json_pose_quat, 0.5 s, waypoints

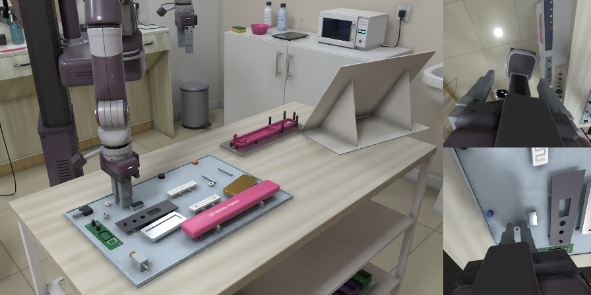R -5 -530 21, 0 0 -100, 39 -92 0, 18. L 332 108 236, 0 0 -100, 0 -100 0, 94. Base. Camera -70 -1414 572, 30 85 -43, 94 -34 0
{"right": {"position": [-0.005, -0.530, 0.021], "rotation": [0.002, -0.980, -0.197, -0.001], "gripper": 0.018}, "left": {"position": [0.332, 0.108, 0.236], "rotation": [0.000, -1.000, 0.000, 0.000], "gripper": 0.094}, "base": [0.000, 0.000, 0.000]}

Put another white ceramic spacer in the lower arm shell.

{"right": {"position": [-0.005, -0.530, 0.033], "rotation": [0.001, -0.980, -0.197, 0.000], "gripper": 0.000}, "left": {"position": [0.332, 0.107, 0.236]}}
